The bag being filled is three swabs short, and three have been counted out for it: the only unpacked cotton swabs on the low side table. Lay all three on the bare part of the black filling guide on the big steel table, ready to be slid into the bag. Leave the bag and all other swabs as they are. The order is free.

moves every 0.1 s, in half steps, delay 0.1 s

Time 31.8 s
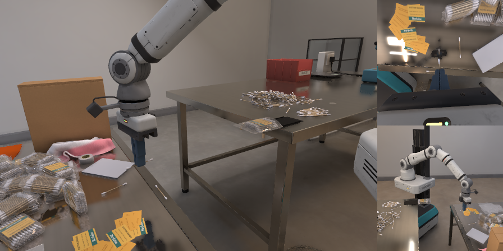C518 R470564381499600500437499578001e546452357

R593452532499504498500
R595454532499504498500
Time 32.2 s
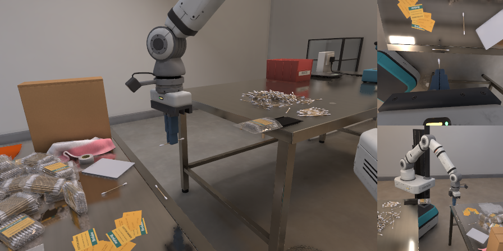C518 R491554388500600500440500580001e560436360

R597460533
R597460533500504498500
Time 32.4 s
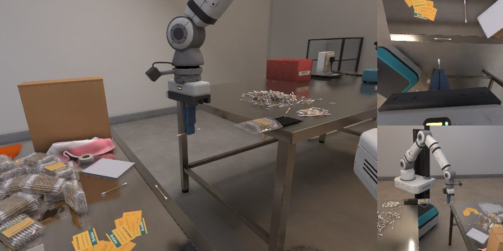C518 R502550392499600500442499581001e567429361

R599460533500504498500
R598466535500504498500
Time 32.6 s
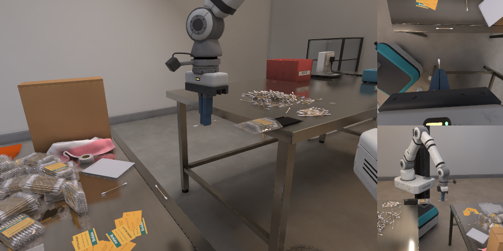C518 R512545395499600500443499582001e575424361

R600472536500506498500
R603478534
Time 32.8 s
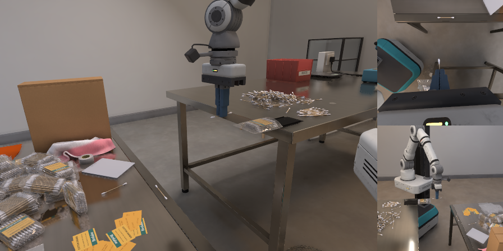C518 R523542399499600500444499583001e582419361

R603482534499504498500
R603488534499504498500
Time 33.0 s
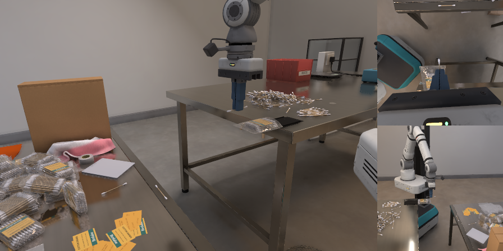C518 R534540403499600500445500584001e589416362

R604494537500504500500
R603498534500504500500
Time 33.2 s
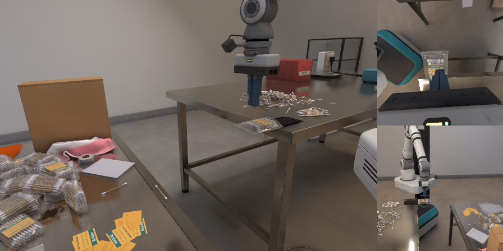C518 R546538407500600500447500585001e595414362

R597502533500504498500
R580516526
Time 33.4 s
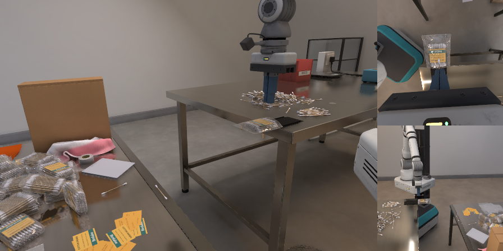C518 R557538411499600500448500586001e600412363

R559530521
R530534512
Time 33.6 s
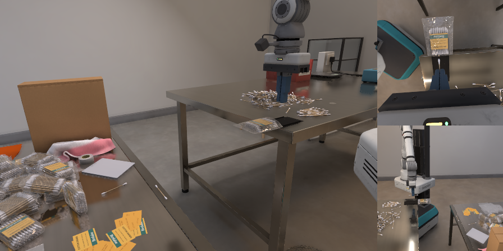C518 R565541414499600500449500586001e602413366

R511528505
R502516500
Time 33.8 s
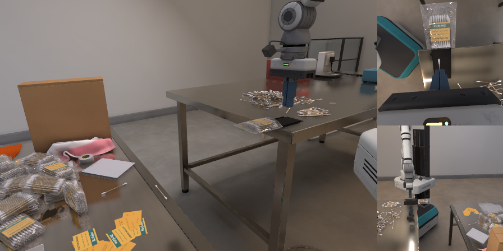C518 R567544415500600500449500586001e601414368

hold
hold
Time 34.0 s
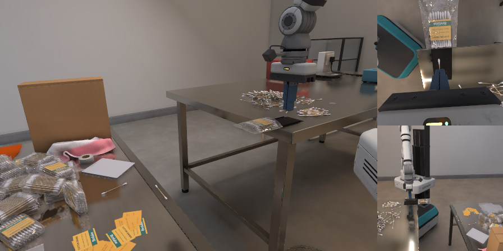C518 R567546415500600500449500586001e601414368

hold
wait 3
R500512492500502500500
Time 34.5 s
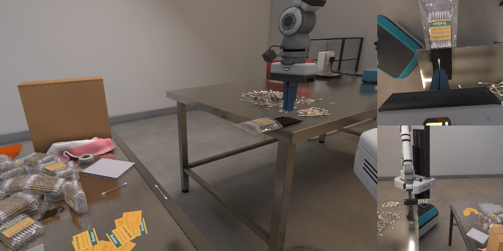C518 R567546415500600500449500586001e601414368

R500522484
R500528485500502500500
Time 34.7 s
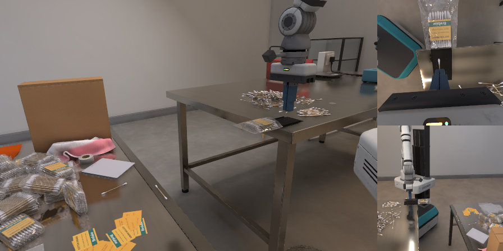C518 R567547414500600500449500586001e600415369

R500530494500504500500
R500524498
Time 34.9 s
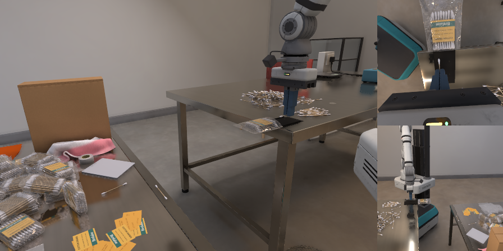C518 R567550412500600500450500587001e598416370

R500514500
R500506500
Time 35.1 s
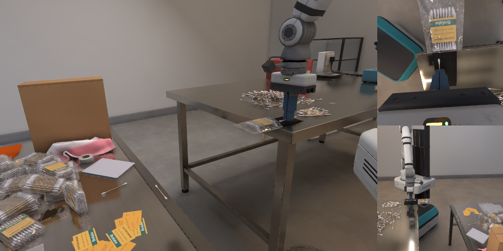C518 R567553412500600500451500587001e597417371

hold
R500500500
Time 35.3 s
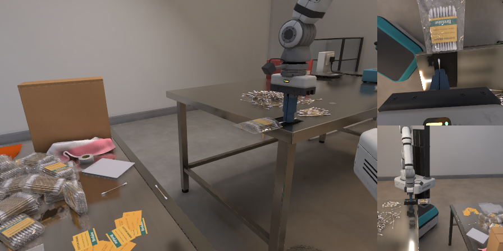C518 R567553412500600500451500587001e597417372

hold
R500500500500500500510
R500500500500500500507
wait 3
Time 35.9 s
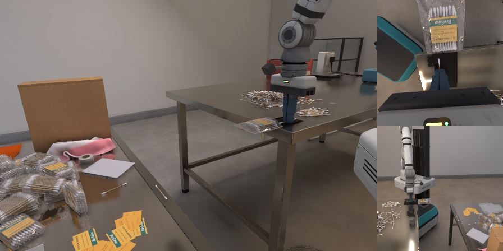C518 R567554412500600500451500587001e597417372

hold
hold
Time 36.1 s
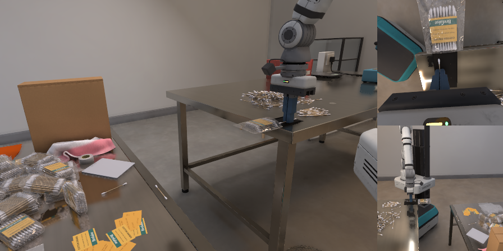C518 R567554413500600500451500587005e597417372

hold
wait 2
R500484498
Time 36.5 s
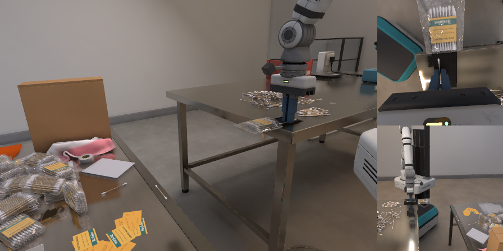C518 R567554413500600500451500587005e597417372

R500468498
R492448498
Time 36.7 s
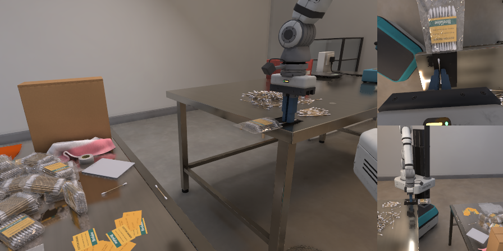C518 R567551412500600500451500587005e599415370

R480438497500498500500
R449444491500496500500
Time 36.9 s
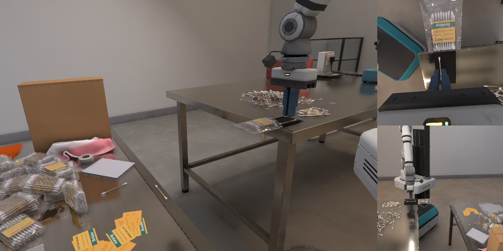C518 R566545412500600500451500587005e601413365

R420462484500494500525
R402482481500494500500
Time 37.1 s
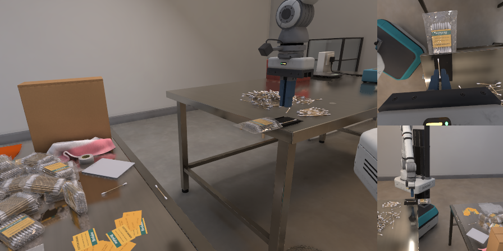C518 R559540411500600500449500586005e599413363

R398494480500494500500
R396506480500494500500
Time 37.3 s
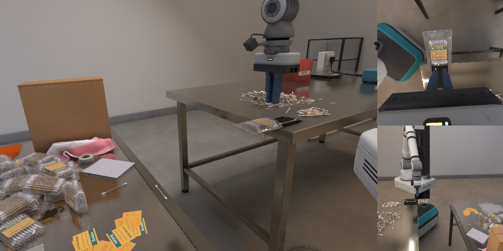C518 R548538408500600500447500585020e593414362

R396512480500494502500
R398516480500494502500
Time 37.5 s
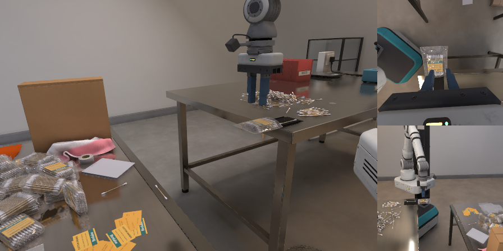C518 R537539406501600500445500584030e587417363

R398520480
R398524480500494502500
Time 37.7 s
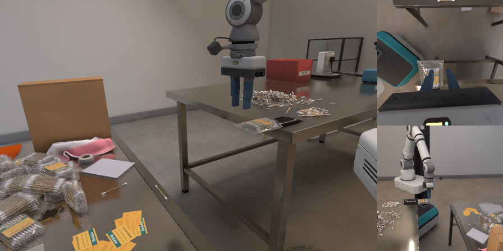C518 R526541404500600500443500583030e580421363

R400528481500494502500
R402530481500494502500
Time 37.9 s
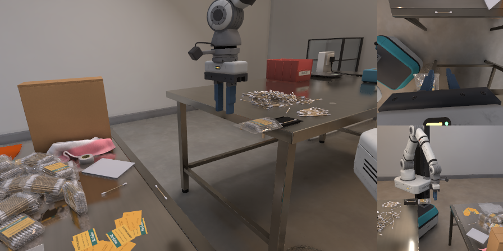C518 R515543401500600500442500581030e573426363

R402532481500494500500
R402534481500494500500
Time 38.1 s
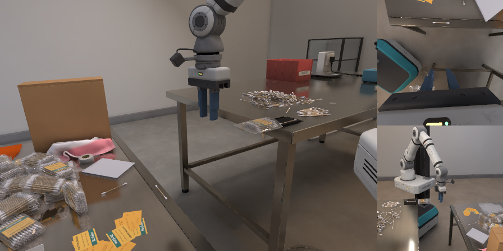C518 R504547399500600500440500580030e565432363

R402538481500494502500
R404538482500494502500
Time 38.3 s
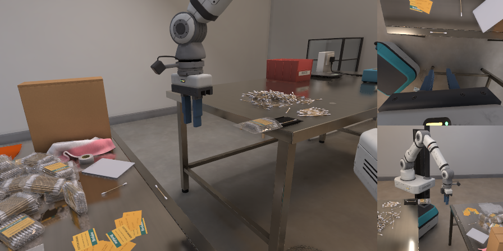C518 R493551397501600500438501579030e558440363

R404538482500494502500
R404538480501494502500
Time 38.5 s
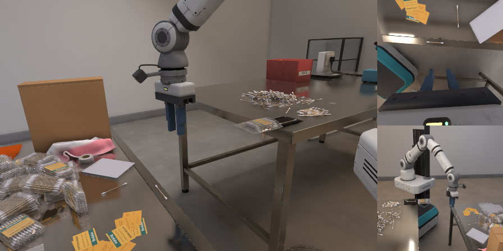C518 R482555395501600500436501577030e551448363

R404538482501494502500
R404540482500496500500
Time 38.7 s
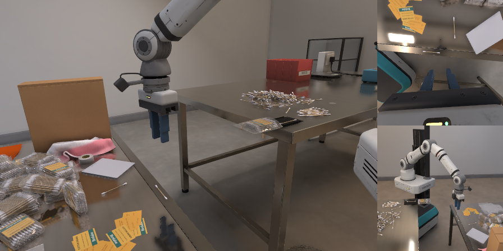C518 R472559392500600500435500576030e545457362

R407544483500496500500
R415548485500494502500
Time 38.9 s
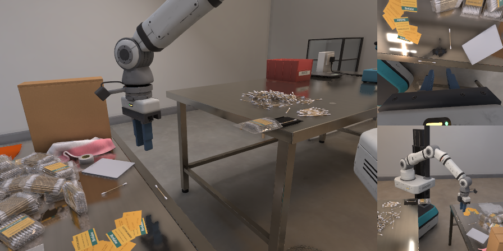C518 R461564390501600500434501575030e539470361

R423550487500494502500
R445546490
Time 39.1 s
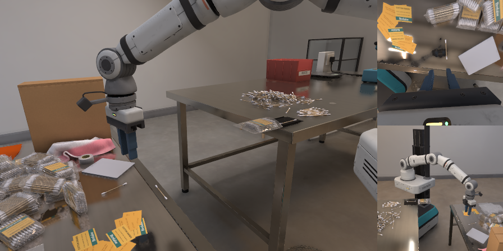C518 R452569388501600500432501573030e535486360

R467540494
R478534498501498502500
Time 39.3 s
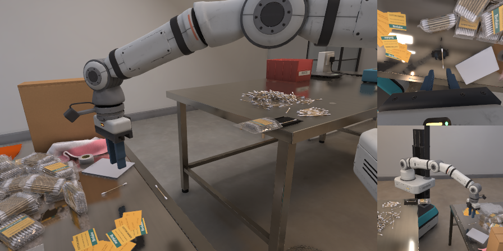C518 R447574387501600500431501572030e533498359

R486534499e503598497
R497530497e502560500
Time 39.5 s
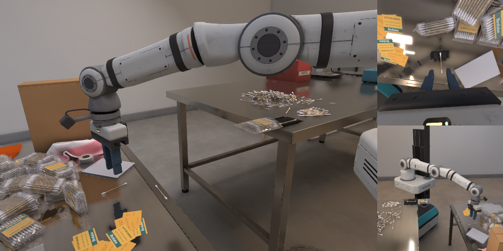C518 R445577387500600500430500572030e533509359

R502520499e500522502
hold
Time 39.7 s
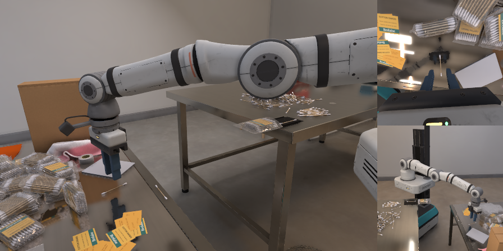C518 R445580386500600500430500572030e533512359

R500500502
hold
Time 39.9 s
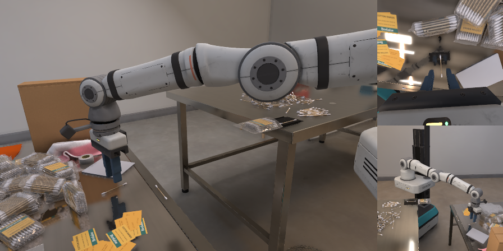C518 R445581386500600500430500572030e533512359

hold
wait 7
R501514502502502500486e498480500
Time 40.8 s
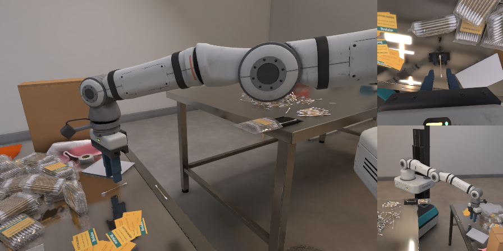C518 R445581386500600500430500572030e533512359

R501528504501504502500
R501530504503504503500
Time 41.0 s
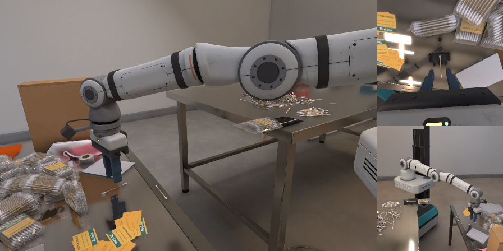C518 R445583387500600501431499573026e533509359

R501530502503502503500
R500522500
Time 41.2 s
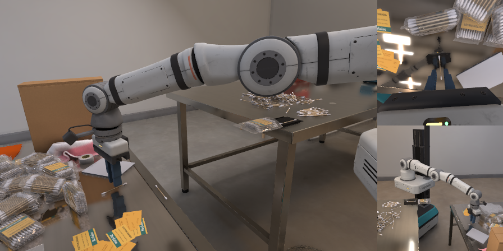C518 R445586387499600502432497574016e533508359

R500514500
R500506500
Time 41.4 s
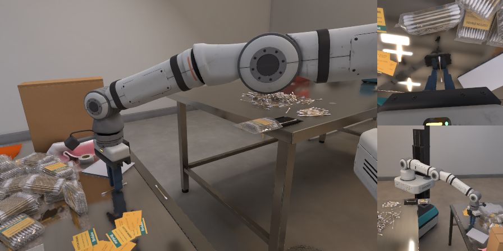C518 R445589387498600502432497573016e533509359

R500502500
R500502500500500500484
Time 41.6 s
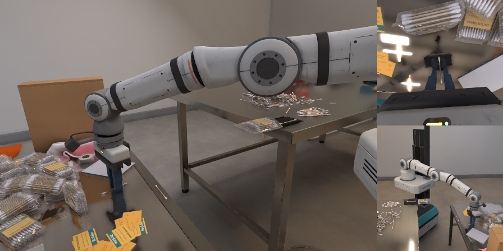C518 R445589387498600502432497573016e533510359

R500500500
hold
